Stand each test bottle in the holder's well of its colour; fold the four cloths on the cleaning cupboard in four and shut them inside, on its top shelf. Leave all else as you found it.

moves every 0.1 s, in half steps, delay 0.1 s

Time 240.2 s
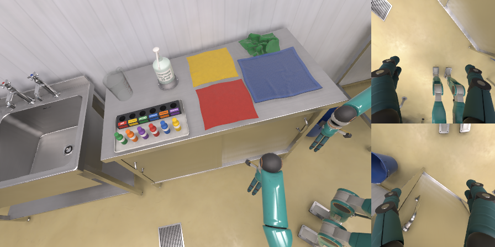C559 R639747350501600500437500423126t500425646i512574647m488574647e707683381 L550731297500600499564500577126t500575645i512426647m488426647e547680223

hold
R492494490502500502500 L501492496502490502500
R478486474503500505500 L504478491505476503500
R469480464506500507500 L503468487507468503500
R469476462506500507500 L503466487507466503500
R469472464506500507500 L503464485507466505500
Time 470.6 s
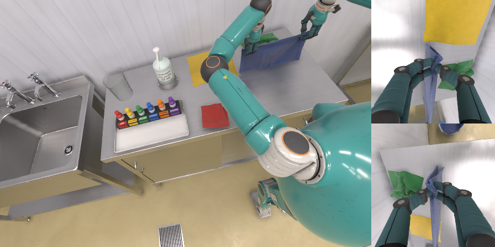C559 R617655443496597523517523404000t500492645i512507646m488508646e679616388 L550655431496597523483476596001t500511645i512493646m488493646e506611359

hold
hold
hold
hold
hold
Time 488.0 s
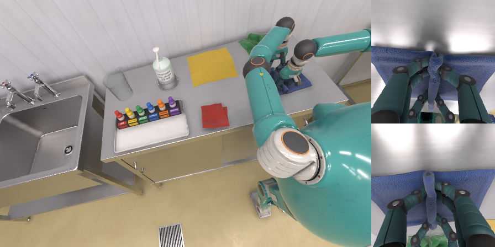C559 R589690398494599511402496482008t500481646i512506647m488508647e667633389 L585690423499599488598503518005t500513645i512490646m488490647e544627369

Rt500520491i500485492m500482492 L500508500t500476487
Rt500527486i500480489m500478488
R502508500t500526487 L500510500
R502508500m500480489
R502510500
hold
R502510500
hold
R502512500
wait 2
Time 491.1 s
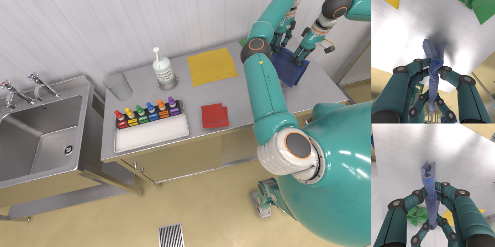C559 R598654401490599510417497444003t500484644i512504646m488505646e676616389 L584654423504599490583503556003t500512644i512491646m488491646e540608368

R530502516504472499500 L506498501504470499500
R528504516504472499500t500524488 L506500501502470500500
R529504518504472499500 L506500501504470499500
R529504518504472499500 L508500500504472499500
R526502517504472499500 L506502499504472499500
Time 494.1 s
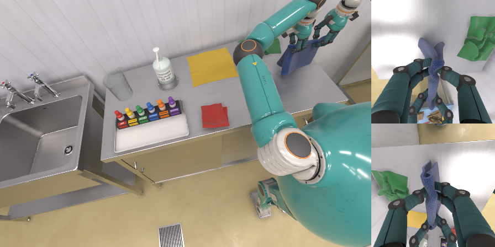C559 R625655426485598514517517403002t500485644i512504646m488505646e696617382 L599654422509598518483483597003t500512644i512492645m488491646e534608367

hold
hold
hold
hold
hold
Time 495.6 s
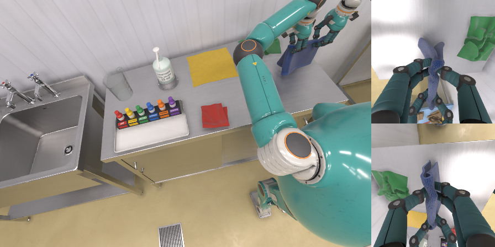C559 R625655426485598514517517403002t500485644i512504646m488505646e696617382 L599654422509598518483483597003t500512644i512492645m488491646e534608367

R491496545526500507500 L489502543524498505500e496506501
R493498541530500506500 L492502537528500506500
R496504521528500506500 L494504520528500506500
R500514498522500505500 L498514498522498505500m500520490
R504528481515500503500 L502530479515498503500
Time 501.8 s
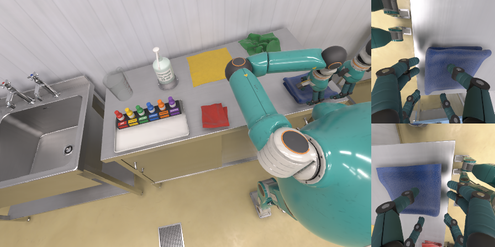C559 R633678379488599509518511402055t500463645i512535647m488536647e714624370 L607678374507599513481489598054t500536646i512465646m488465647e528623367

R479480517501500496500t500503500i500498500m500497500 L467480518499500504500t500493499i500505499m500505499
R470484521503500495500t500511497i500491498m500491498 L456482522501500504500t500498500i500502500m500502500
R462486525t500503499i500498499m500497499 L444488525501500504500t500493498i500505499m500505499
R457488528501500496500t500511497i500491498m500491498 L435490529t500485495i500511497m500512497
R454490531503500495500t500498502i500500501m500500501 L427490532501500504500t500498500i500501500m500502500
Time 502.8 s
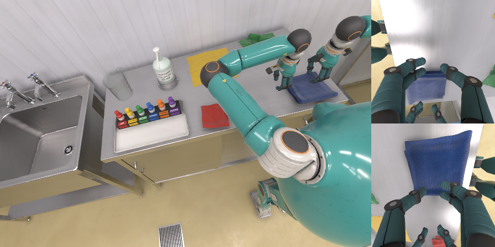C559 R613669393495599512518512402027t500478645i512522646m488522646e689623385 L576669389501599513482487598029t500523645i512478646m488478646e504617358

R449498538t500511500i500488500m500489500 L423498533501500504500t500488500i500511500m500511500
R450498535503500497500t500506498i500495499m500496499 L427498532t500489500i500511500
R450500535t500501500i500498500m500498500 L431500532503500503500t500494498i500505499m500505499
R449502536502500502500t500504500i500495500m500496500 L433502531t500498500i500502500m500502500
R449502538502500502500t500502501i500496500m500497500 L435502531502500502500t500495498i500503499m500503499
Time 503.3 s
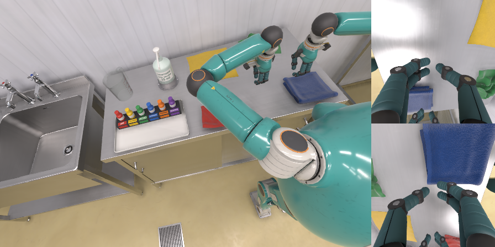C559 R599669404498599514518514403016t500484644i512516646m488516646e674622389 L555669398498599514482486597010t500513645i512487646m488487646e493616351

R449504538504500501500t500503500i500495500m500496500 L433504531t500487495i500510497m500510497
R449504538t500505499i500496499m500496499 L433506531502500502500t500499500i500501500m500501500
R447506540t500513494i500490496m500490496 L435506531504500501500t500495498i500505498m500505498
R447508540502500502500t500502500i500498500m500499500 L435506531t500507503i500496502m500496502
R451508537504500501500t500505498i500495498m500495499 L439508528i500498502m500498502
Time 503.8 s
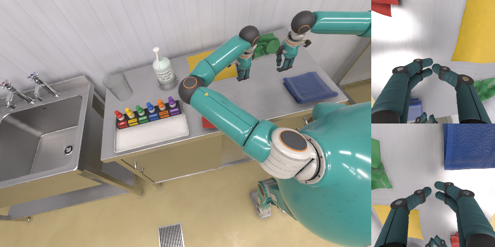C559 R585670415497599515518516403002t500491644i512509645m488510645e659622390 L537670407497599516482483597000t500507643i512491645m488491645e486617345

R469506525t500496503i500503502m500503502 L461506517502500500500t500505503
Rt500496503i500504502
hold
Rt500497501m500502501
Ri500501500
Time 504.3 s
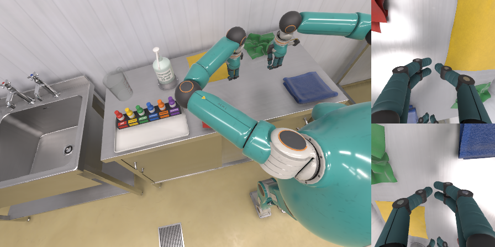C559 R578671420497598517518517403003t500489646i512510647m488510646e651622390 L529671411497598517482482597006t500512646i512489647m488489647e484618342

B500504500
B500510500
B501517500
B501522500
B502527500
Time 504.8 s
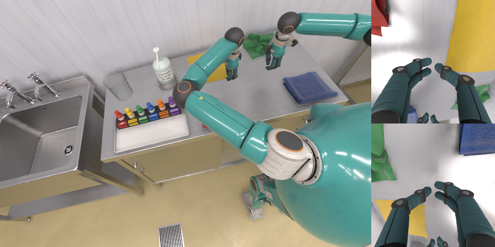C559 R575671420497598517518518403006t500488645i512511647m488511646e648622389 L526671410497598517482482597006t500512646i512489647m488489647e480618342

B502531500
B502533500
L498500500 B501534500
B501534500
B501532501
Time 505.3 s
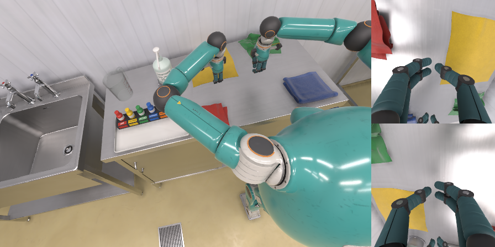C559 R558672417497598517518517403006t500488645i512511647m488511646e631622387 L508672408497598517482482597006t500512646i512489647m488489647e463618339

B502528501
B502523500
B501518500
B500512500
hold
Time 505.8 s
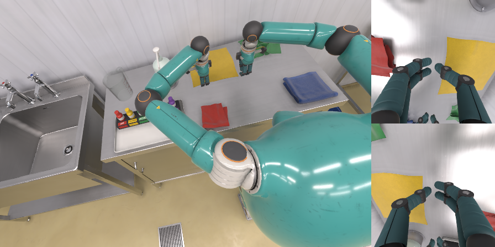C559 R543672416497598517518517403006t500488645i512511647m488511646e617622385 L494672407497598517482482597006t500512646i512489647m488489647e449618337

hold
hold
hold
hold
hold
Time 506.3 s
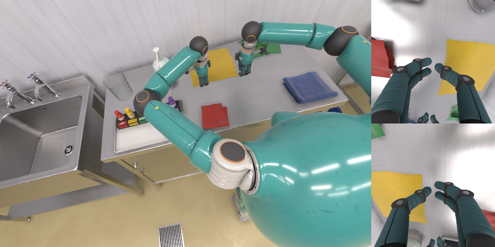C559 R543672415497598517518517403006t500488645i512511647m488511646e616622385 L493671406497598517482482597006t500512646i512489647m488489647e448618337

hold
hold
R495508515 L493508516
R488516531 L487516532
R488522538 L484522538
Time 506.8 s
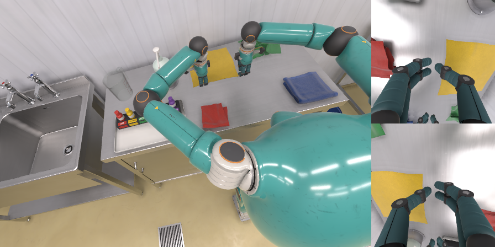C559 R542672416497598517518518403006t500488645i512511647m488511646e615622385 L492672407497598517482482597006t500512646i512489647m488489647e448618338

R488520538 L484520540
R487520536 L484518538
R487520534 L483520536
R487520536500502500500 L483520536
R489518535 L485518536500502500500
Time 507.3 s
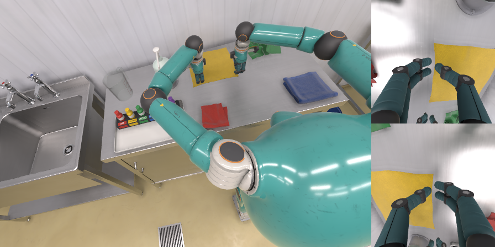C559 R539678426497599517518517403006t500488645i512511647m488511646e607625383 L488678418497599517482483597006t500512646i512489647m488489647e453621342

R492512520 L491510523
L497504507
R500498500
hold
hold
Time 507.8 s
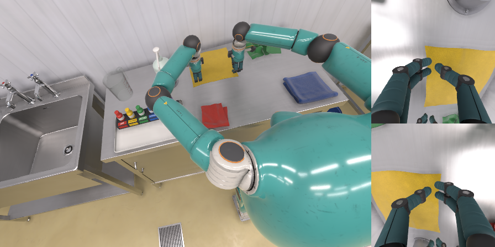C559 R537680431497599517517517403006t500488645i512511647m488511646e602625382 L486680423498599517483483597006t500512646i512489647m488489647e456623345

hold
R497512505 L497510505
R496524511498500500500 L496522511498500500500
R494530511 L497528513496500501500
R497528513498500500500 L497526513
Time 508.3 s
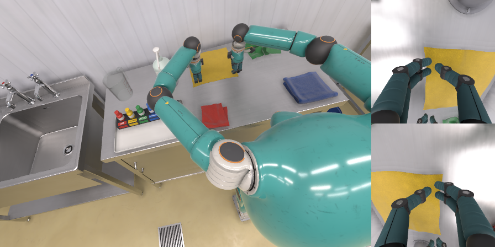C559 R537684432497599516517516403006t500488645i512511647m488511646e601626382 L486683424497599516483484597006t500512646i512489647m488489647e457624346

R497526513498500498500 L497526513498498500500
R496524511498500498500 L494526511
R495514505498500500500 L497516507498500500500
R498506502
hold
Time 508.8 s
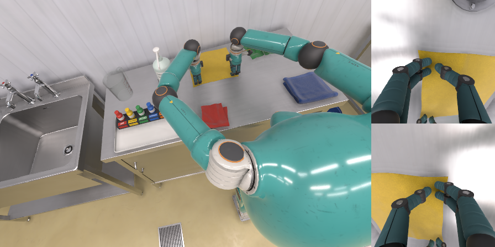C559 R536689435497599514517514402006t500488645i512511647m488511646e595629379 L485689427497599514482486597006t500512646i512489647m488489647e460627348

hold
L500502500
R500502500
L500502500
R500502502 L500502500
R500504502 L500502500
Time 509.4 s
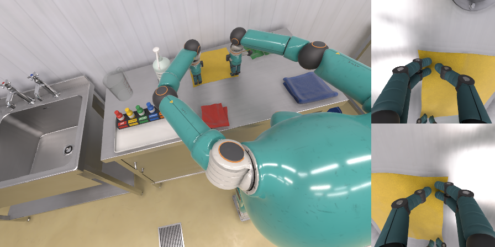C559 R536690435497599514517514402006t500488645i512511647m488511646e595629379 L485689427497599514483486597006t500512646i512489647m488489647e460627348

L500502500
R502504498 L502502498
R507504486 L508504488
R515504476 L513504475
R518504469 L517502467
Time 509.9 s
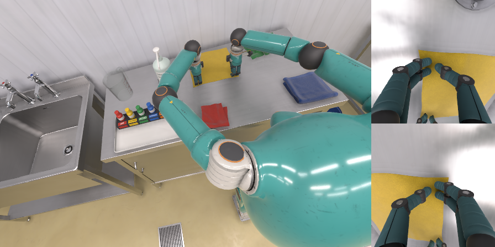C559 R536690434497599514517514403005t500488645i512510646m488511646e597630380 L486690426497599514483486597006t500512646i512489647m488489647e460627348

R517504467 L518500469
R517506467 L518502469
R518506469i500502501m500502501 L518504469
R520508469i500503501 L517504467
R520508469i500504502 L515504468
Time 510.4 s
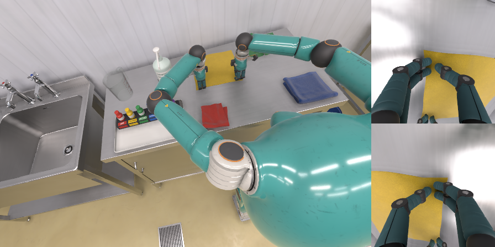C559 R541691426497599514517515403004t500488645i512508645m488509646e609632383 L490691417497599514483485597005t500512646i512489647m488490647e455627344

R518508469i500505502m500504502 L518504469i500499500m500499500
R518508469i500506503m500505502 L518504469
R520508469m500506502 L518506469i500498501m500497501
R520508469i500507503m500507503 L518504469i500497501
R519508467i500508504 L517506467
